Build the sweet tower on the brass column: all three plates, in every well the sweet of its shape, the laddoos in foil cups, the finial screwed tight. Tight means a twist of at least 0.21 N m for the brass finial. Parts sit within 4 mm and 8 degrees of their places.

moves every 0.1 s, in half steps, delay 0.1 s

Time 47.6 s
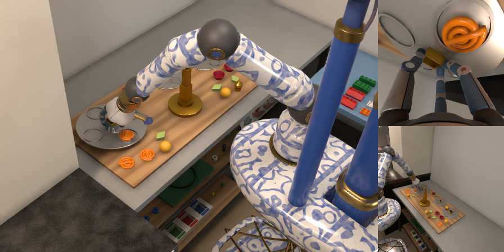C545 R446785535459586531439500421027t500454657i503506647m489504649e522672492

R510434506502516499500
R516416510502532499500i507501500m507503496
R523408510502542499500i510502500m508506496e534476449
R532406518502546499500i511501500m508507496e531482450
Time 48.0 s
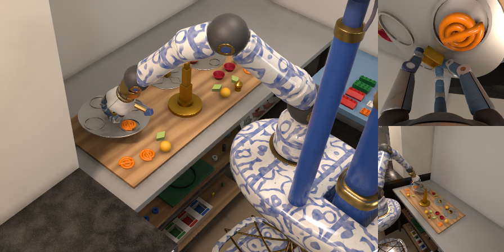C545 R448772536463586536430500428027t500452657i504504647m490503648e528666488

R537410524504550498500i507495498m506500495e526484459
R543414527503554496500t500509500i498491497m499497500e521490471
R549426533501556497500i494497499m496495502
R555430537501558497500i492500500m495496503
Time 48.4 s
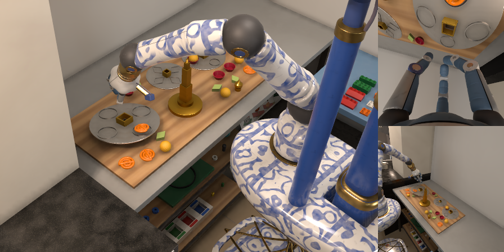C545 R457753541479586547409501458018t500473656i515504646m499508643e535661481

R561436540503558496500
R565442543503558496500m499499501
R569450546503558496500
R575460549503556496500
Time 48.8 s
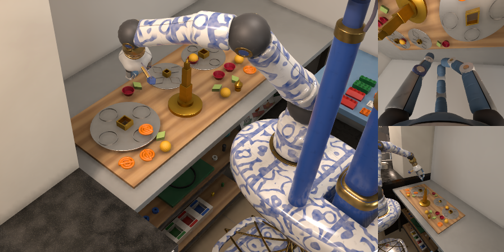C545 R470739550501586551400502499012t500474657i508504646m493504647e537660480

R578472552500554496500e489504510
R581484553500552496500
R579502554501550497500
R576516551501544497500
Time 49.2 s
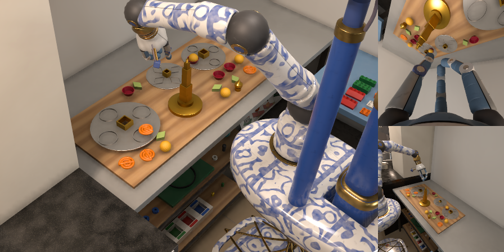C545 R488732561522586547408503539012t500475657i508504646m493504647e536659483

R556522539501532497500
R534522523501518497500
R516514510499508498500
R506506504500502500500
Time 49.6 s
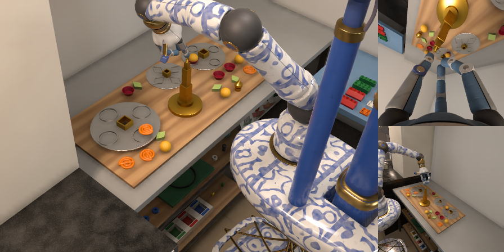C545 R500736569534585540420504560012t500475657i508504646m493504647e533661487

hold
hold
R489496492
R475496482500498500500
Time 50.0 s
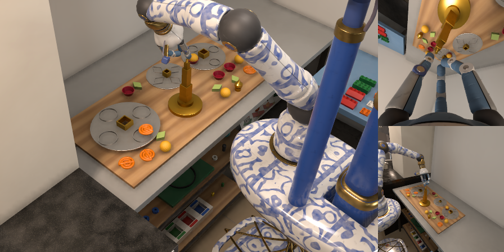C545 R501737569535585540420504561012t500475657i508504646m493504647e533661487

R459512469500482500500
R448530459498464501500
R443542455496450502500e510498472
R442548453496444502500
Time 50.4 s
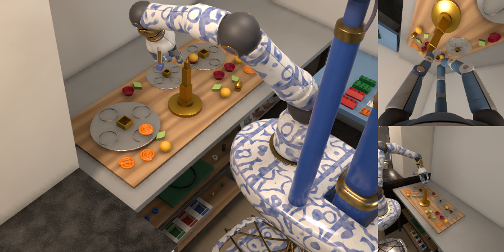C545 R493740563529585544413504549012t500475657i508504646m493504647e532662484

R446548456496442502500
R449548459497442504500
R453548461496440502500
R453546461496440502500
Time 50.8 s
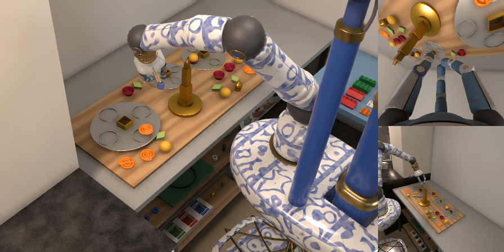C545 R480750554508586550400504508012t500475657i508504646m493504647e535661480

R452546464496442502500
R452548464496442502500
R451552462496440500500
R452554464496442500500
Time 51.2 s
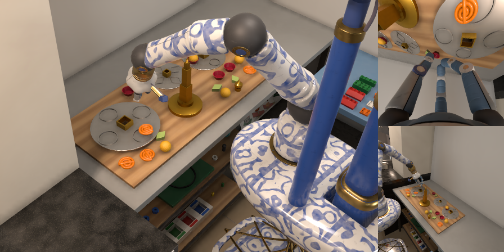C545 R468761546486587547407504465012t500475657i508504646m493504647e535661482

R450556465496444500500
R451554467496448502500
R462544474496462502500
R478534484498478501500
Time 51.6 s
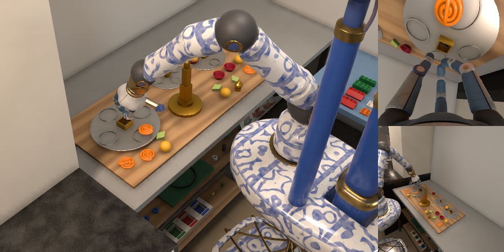C545 R457773537470589536429504430012t500475657i508504646m493504647e530663489

R490518494498490501500
R497506499498496501500
hold
hold
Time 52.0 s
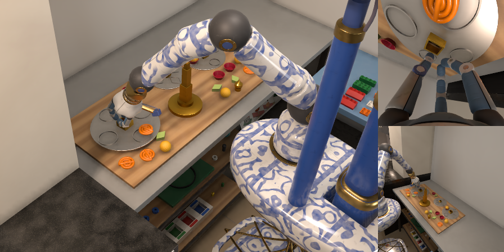C545 R454778535467589531436503423012t500475657i508504646m493504647e528665492

Rt500492500
hold
hold
Rt500494499
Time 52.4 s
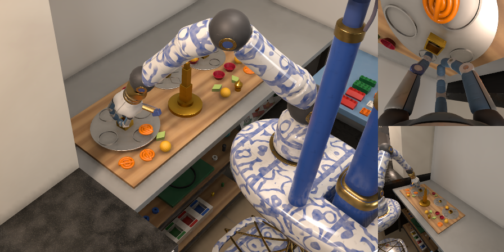C545 R454778535466589531437503423016t500469657i508504646m493504647e528665492

Rt500494498
hold
Rt500495498
Rt500495497
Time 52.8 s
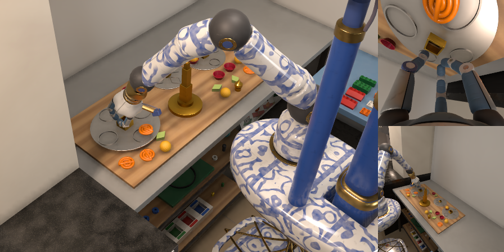C545 R454778535466589531437503423020t500463655i508504646m493504647e528665492

Rt500495497
Rt500495497
Rt500495496
Rt500494496
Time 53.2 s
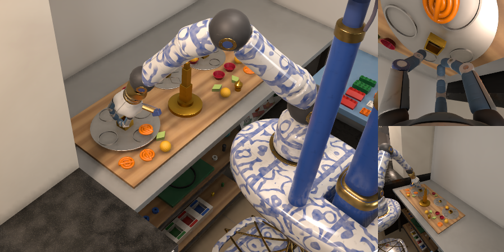C545 R454778535466589531437503423024t500457652i508504646m493504647e528665492

Rt500497496
Rt500488497
Rt500488498
hold
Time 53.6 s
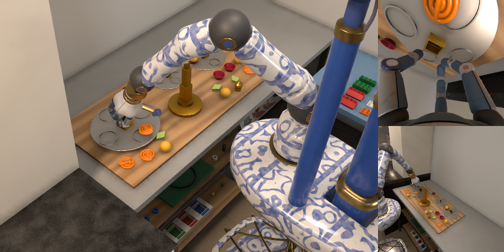C545 R454778535466589531437503423028t500451647i508504646m493504647e528665492

hold
hold
hold
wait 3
R500516500
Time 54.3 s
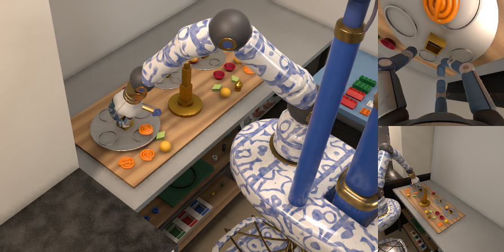C545 R454778535466589531437503423035t500441646i508504646m493504647e528665492

R499534503502498499500
R499540503
R500536500
R500528500
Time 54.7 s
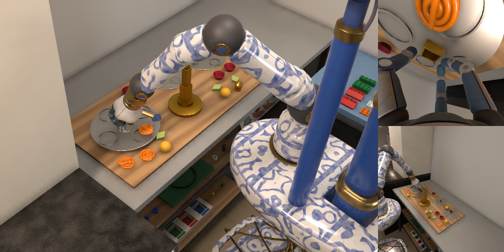C545 R454785535467589532437504422035t500441646i508504646m493504647e524669492

R500522500
hold
hold
Ri500501501
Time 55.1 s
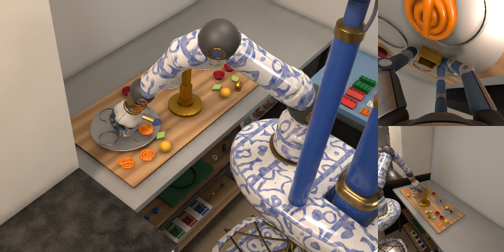C545 R454789535466589532437504422034t500441646i507503646m493504647e522671492

hold
Rt500514500i500501502
Rt500519500i501502502
Rt500518500
R500502500t500518499i503502502
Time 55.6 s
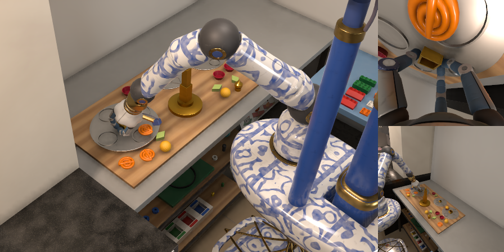C545 R454789536466589532437504422027t500452647i506505647m492505648e522671492

Rt500519498i504500501m501499499
Rt500520497i506497501m502497498
Ri507493499m503494496
Rm504489495
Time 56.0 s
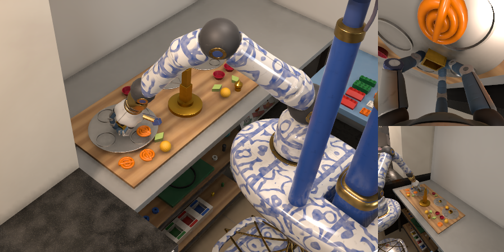C545 R454788536466589532437504422027t500458647i506509647m492509648e522671492

Ri505491499m505485494
hold
hold
R499492498
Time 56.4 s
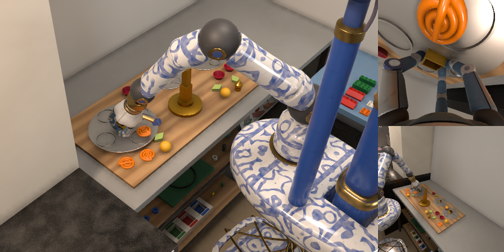C545 R454789536466589532437504422027t500458648i506508646m492507647e522671491

R499482498i501493501m502494499
R500474500i499489500m502491499
R501474502i499488500m501488498
R500482500i497486497m503486496
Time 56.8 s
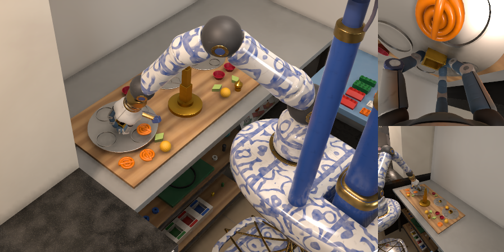C545 R454785535466589531437504422027t500458648i508508649m493508648e524669492

R500490500i495485494m503486494
Rm502487495
hold
hold
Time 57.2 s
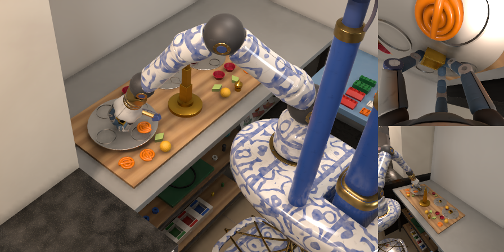C545 R454784535466589531437504422026t500456648i507506649m493506648e525668492

hold
hold
hold
hold
R503484501
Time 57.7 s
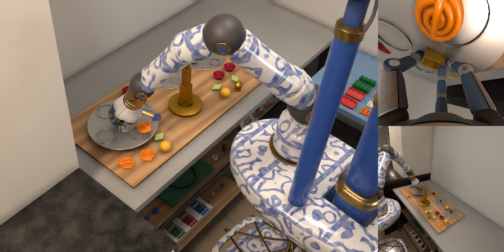C545 R454784535466589531437504422026t500456648i507506648m493506648e525668492

R502468504
R504452507
R505442513
R509438518502504499500
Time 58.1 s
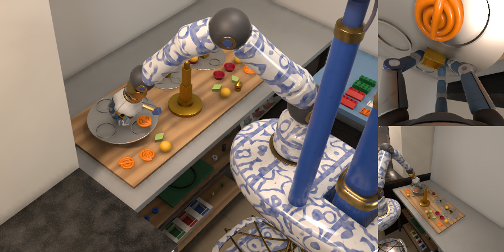C545 R454777537466589531437504422026t500456648i507506648m493506648e528665493

R511438521500510500500
R512440523500520500500e522482486
R513440525501530502500
R513444525501534502500
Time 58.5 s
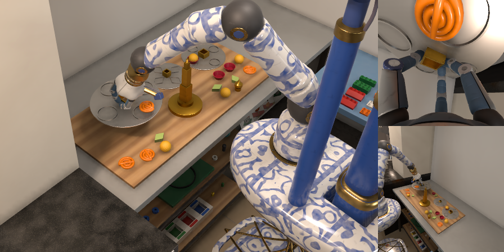C545 R457764542470589535429503430026t500456648i507506648m493506648e534659494

R515448526500534500500
R516452528500534500500
R517456525501536502500
R519458524501536502500
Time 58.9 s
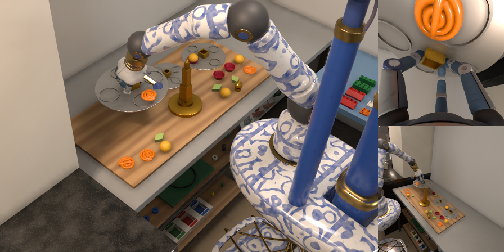C545 R460753548478589541413502450026t500456648i507506648m493506648e537657490

R520460526500534500500
R523462527500534500500
R524464526502534499500
R526466525503534501500
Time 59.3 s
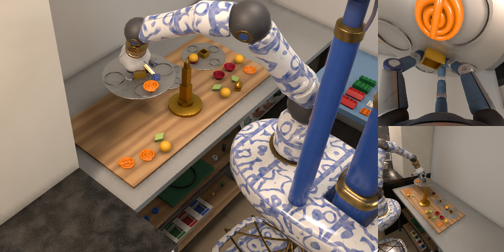C545 R465745553489589545403501475026t500456648i507506648m493506648e538657489

R526468525501534502500
R529470526500534500500
R532470526502534499500
R533474526502534499500
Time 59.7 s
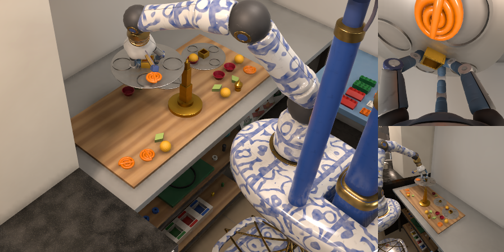C545 R472738559500588547400500501026t500456648i507505648m493506647e538657489

R535476525501534502500
R540480525501534502500e495504498
R543482523502534499500
R545488522502534499500
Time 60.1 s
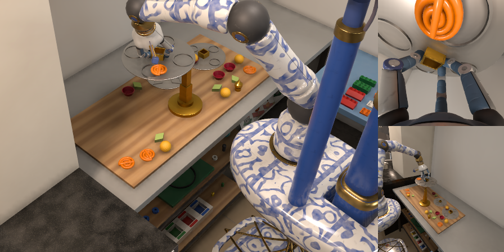C545 R480734565511588546404498527026t500456648i507505648m493506647e537657489

R549492520500534500500
R552496518500534500500
R553502515502532499500
R552508514502530499500
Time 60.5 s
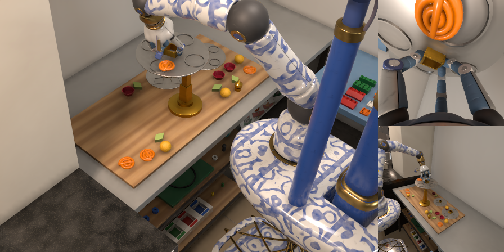C545 R492733569522588542414497550026t500456648i507505648m493506647e537657490

R548512509502526499500
R536514504500518500500
R521514501500510500500
R509506500
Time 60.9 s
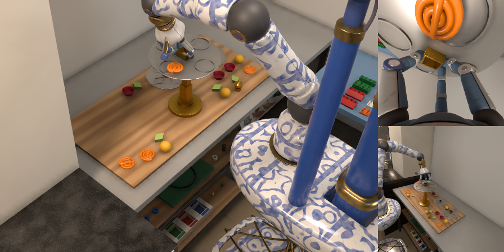C545 R501736570528588538423497564026t500456648i507505648m493506647e537657490

hold
hold
R504512503498504496500
R505528506495506496500
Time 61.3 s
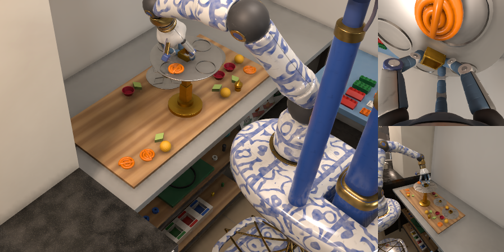C545 R501737570529588538424497565026t500456648i507505648m493506647e537657490

R503542505496504497500
R502550499
R502556499
R500556500e474524498
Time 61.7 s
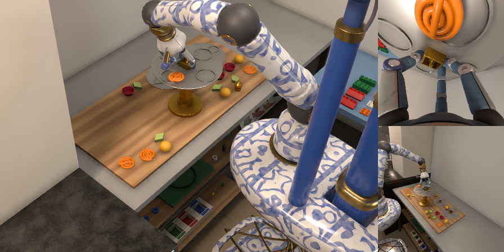C545 R502748571531588536426499567026t500456648i507505648m493506647e532661492

R500556500
R501552497
R502542499
R499528498
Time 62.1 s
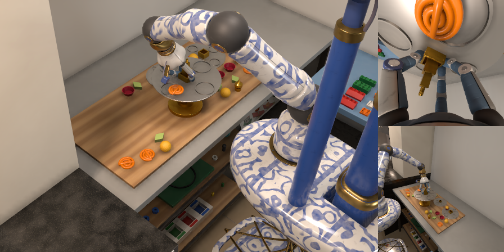C545 R502760571532588536426499567026t500456648i507505648m493506647e527666492

R499512498
R502502499
hold
hold
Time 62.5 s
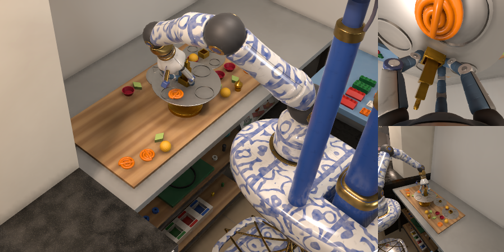C545 R502763571531588536426499567026t500456648i507505648m493506647e525668492

R499502498
R498508501498502501500
R498510501
R500508500
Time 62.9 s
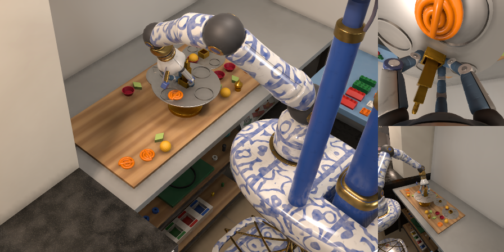C545 R502765571531588535426499567026t500456648i507505648m493506647e525668492

hold
hold
hold
R500510500500498500500
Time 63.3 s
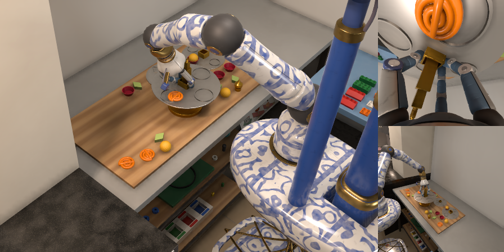C545 R502766571531588535426499567026t500456648i507505648m493506647e524669493

R500524500
R502536499
R502544499
R500546500
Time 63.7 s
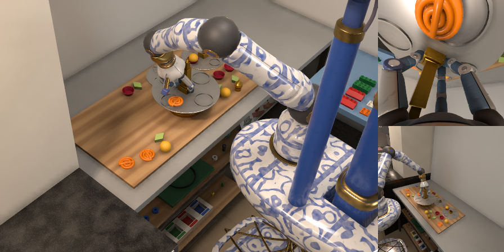C545 R502773571531588536426499567026t500456648i507505648m493506647e522671493

R500540500
R501528497
R501518497498500501500
R500508500
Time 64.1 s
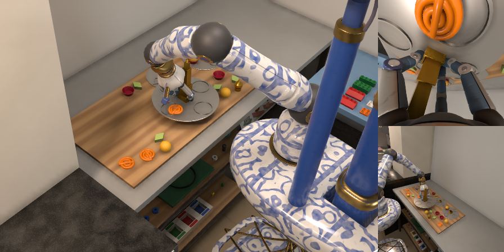C545 R502781571531588536426499567026t500456648i507505648m493506647e518676494

R500500500
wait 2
Rt500480499m500497499
Rt500478499m500495498
Rt500479499m501494498
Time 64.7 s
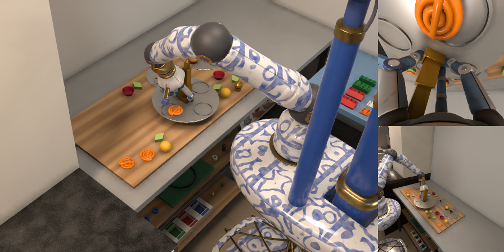C545 R502782571530589535426499567027t500454648i507505648m493505647e518676495

Rt500489498i496489495m501495497
Rt500502499i496488494
Rt500507500m502497498
hold
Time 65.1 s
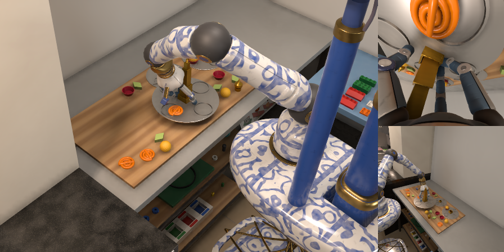C545 R501782572530589535425499567038t500435647i507502647m492503646e518676495

Rt500503501m501502502
Rm502502502
Rm503503501
R504500495500500500500m502501500
Rm500499499
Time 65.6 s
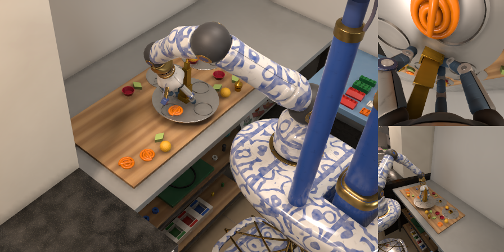C545 R502782572530589535426499567034t500441647i507502647m493505648e518676495

hold
hold
R501486497
R495474494
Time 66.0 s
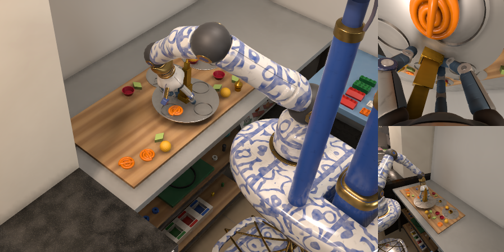C545 R501782572530589536425498567034t500440648i507502647m492505647e518676495

R486462485494500505500
R476458476486500512500
R471460470480500517500
R470466468478500518500t500501500e532464518
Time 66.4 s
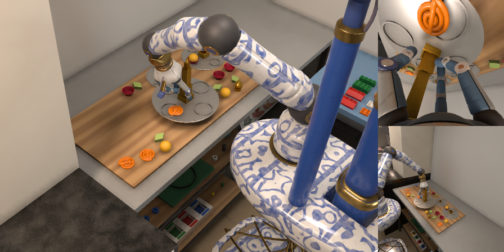C545 R497774568524592530426498567036t500440648i504491642m493504647e522671496

R475476473482500514500t500502499
R480484479488500511500t500503499
R490492489
R498496496496500502500
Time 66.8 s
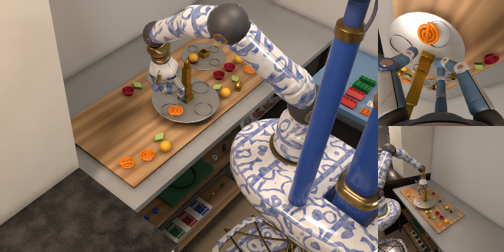C545 R492770562515597519426498567034t500443647i503491642m493504647e527665498

hold
hold
R505494493t500520500i512512504m487507500
R511490483498498501500t500518500i530528505m474515500
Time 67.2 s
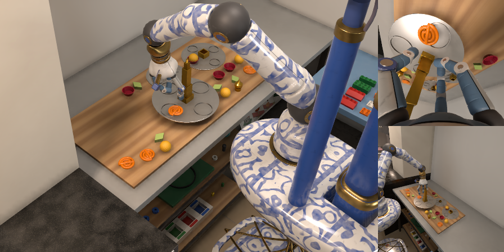C545 R492769562515597518426499567034t500444647i503491642m493504647e528665499

R518494475492488506500
R522500473485478510500
R523504475480472513500i509508500m493504499
R521506476475470513500
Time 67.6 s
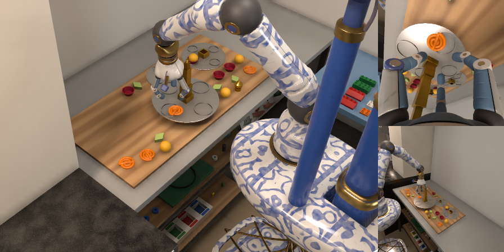C545 R496769556507599512419499558058t500461647i531517647m468518647e534659500

R517508480480476510500
R512510485489486505500
R506506490495494503500
hold
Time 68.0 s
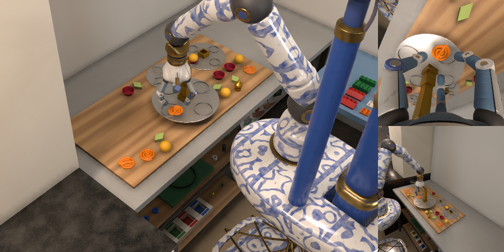C545 R499771552500600501411500545060t500461647i533519647m467519646e540655506

hold
hold
R500518500499500498500
R502536499
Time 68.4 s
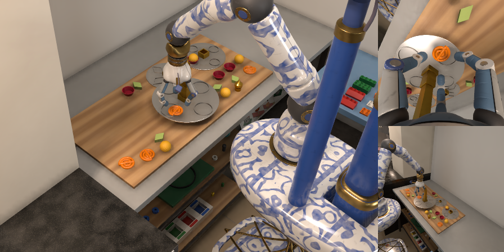C545 R499771551500600500411500545060t500461647i533519647m467519646e541655506

R500542500
R500540500
R502532499
R502520499
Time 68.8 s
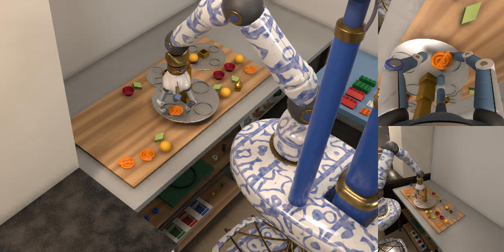C545 R499780551501600500411501545060t500461647i533519647m467519646e536659508

R500510500
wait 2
Rt500503500i497498500m502499501
R500504500t500508500i492495500m507496501
Rt500512500m510494500
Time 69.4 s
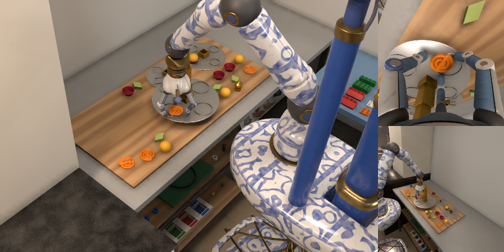C545 R499782551501600500411501545060t500462647i533519647m467519646e534660509

Rt500505500i498499499m505498500
R501504497t500503499i495497498m505497499
Rt500505497i491494496m506497497
Rt500505498i491494497
